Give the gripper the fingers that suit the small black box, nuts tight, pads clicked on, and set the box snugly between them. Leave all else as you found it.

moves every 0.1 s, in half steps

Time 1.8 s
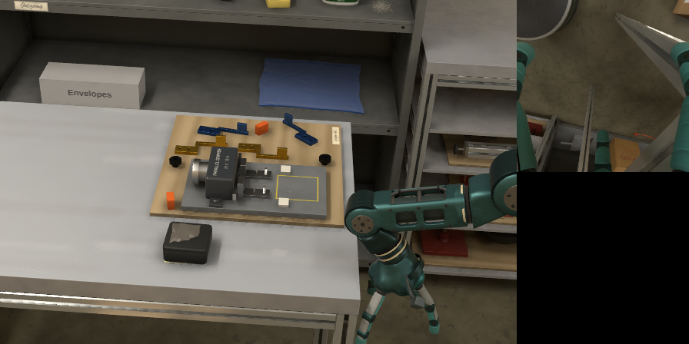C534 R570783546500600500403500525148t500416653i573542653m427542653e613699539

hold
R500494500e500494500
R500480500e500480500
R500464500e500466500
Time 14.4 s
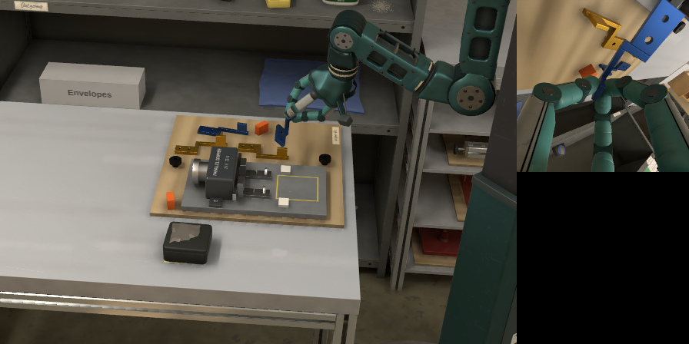C534 R526731645435573521426433505003t500487653i507504650m493504650e610698618

R503500425434540515500
R502500426433540506500
R501500425431540498500
R499500426433540490500
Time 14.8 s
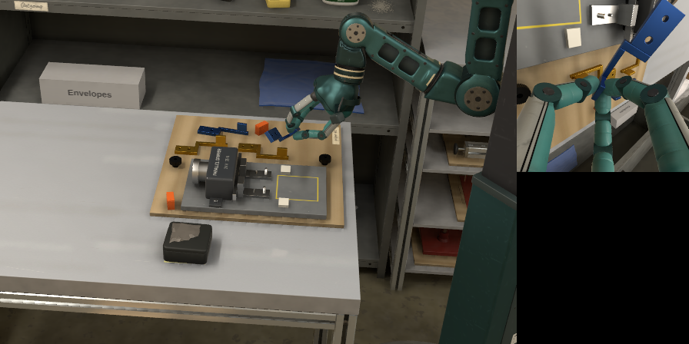C534 R526731628435576505440444557003t500487653i507504650m493504650e613698617

R498500428436540480500
R498498431443542469500
R497498434453542458500
R496500439464540449500
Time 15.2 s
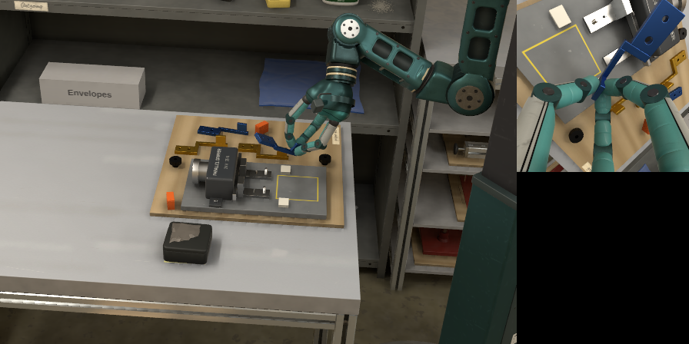C534 R527731615448585493453479586003t500487653i507504650m493504650e608698619

R494502448475538445500
R495504454485538446500
R497506457493536450500
R498512459500536458500
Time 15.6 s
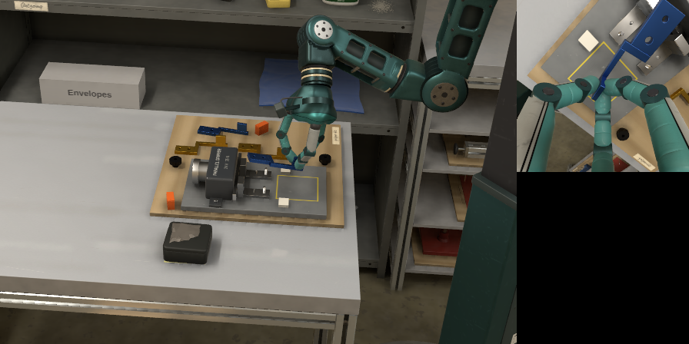C534 R527733603485598489481508598003t500487653i507504650m493504650e595697621

R498520462502534466500
R499526468503528475500
R500526477503520482500
R500514488502510492500
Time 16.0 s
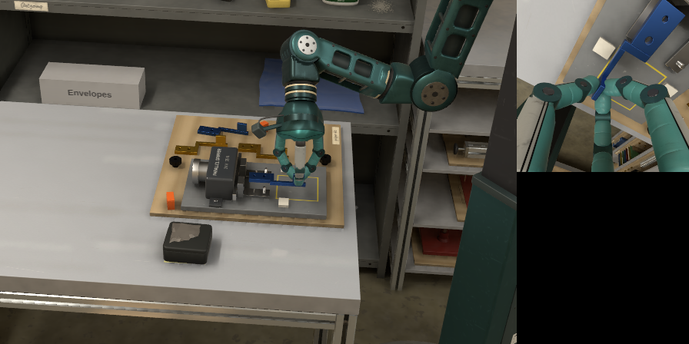C534 R527738596504600493503507600003t500487653i507504650m493504650e589696619

hold
R501500502
hold
R500500500
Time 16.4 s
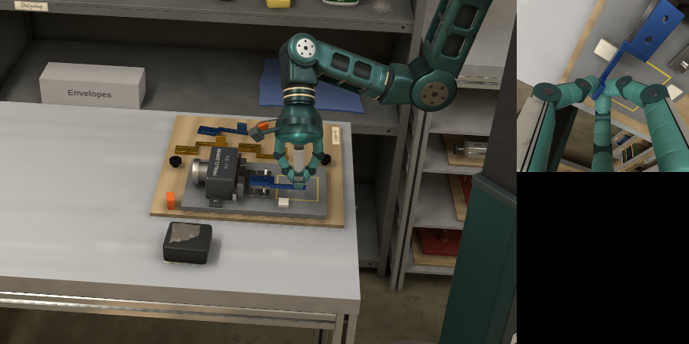C534 R527738596505600493505507600003t500487653i507504650m493504650e589696619

hold
R500502500500502500500
R501506497499504498500
R502508499500504496500
R500506500
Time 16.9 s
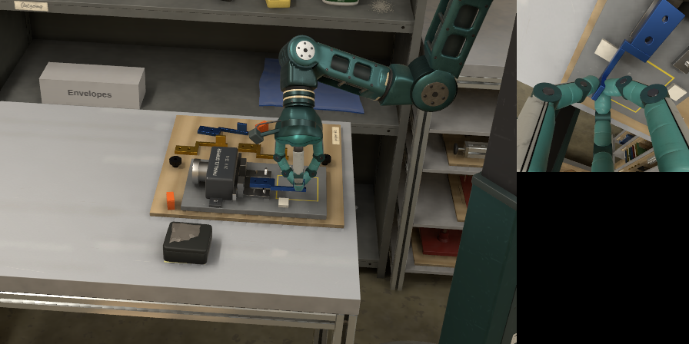C534 R527739595506600493506507600003t500487653i507504650m493504650e589696619

R498506501500500500500
R500508500
R500508500
R500510500
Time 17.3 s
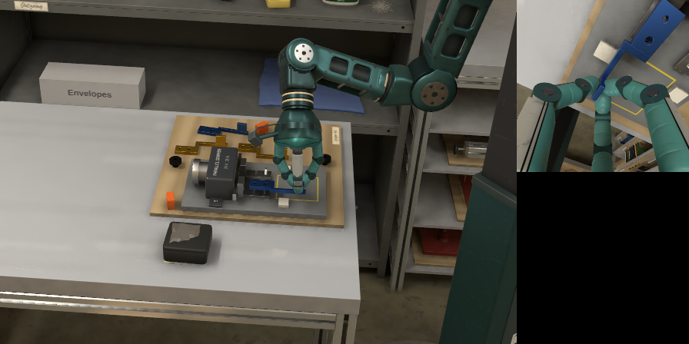C534 R527741595506600493507507600003t500487653i507504650m493504650e589696619

R500512500
R500510500
R499508498
R497508499
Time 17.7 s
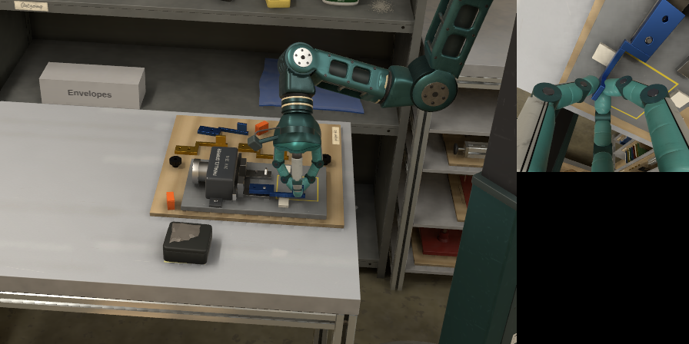C534 R527743595507600493507507600003t500487653i507504650m493504650e590697619

R498506501
hold
R500500500
hold
hold
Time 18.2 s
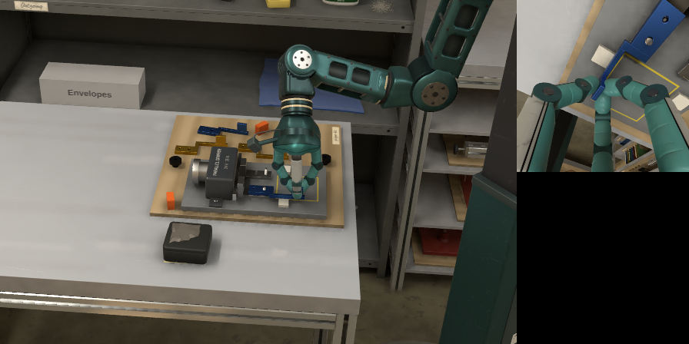C534 R527744595506600493507507600003t500487653i507504650m493504650e590697619

Rt500508497i495497497m505496497
Rt500501500i499500500m501500500
Rt500499500i501500500m499501500
Rt500499499i502501500m498501500
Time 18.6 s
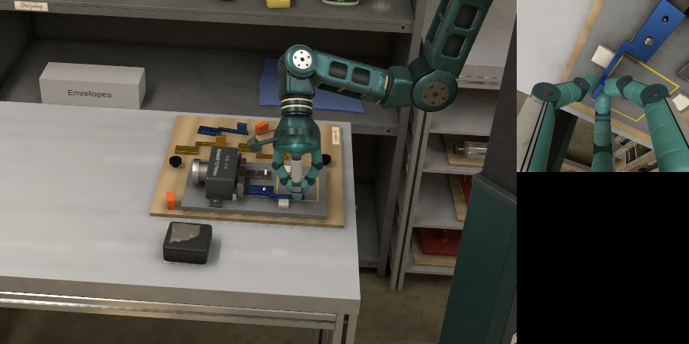C534 R527744595506600493507507600006t500484654i508504650m492505650e590697619

Rt500499499i502501500m498501500
Rt500498499i503502500m497502500
Rt500495499i507504501m494504501
Ri507504502m494504502
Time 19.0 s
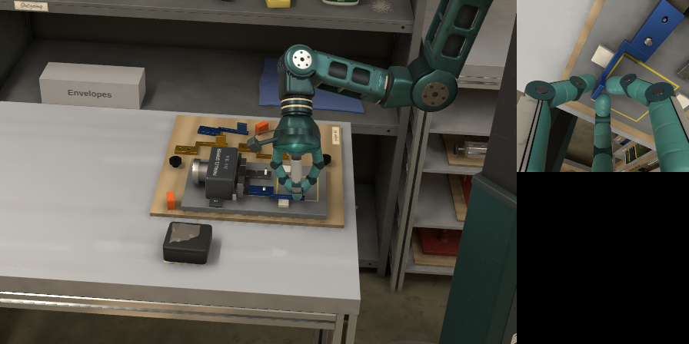C534 R527744595506600493507507600013t500482652i511506650m489506650e590697619

Rt500497500m494503502
Ri503502501
Rt500501500i502501501
Rt500501500
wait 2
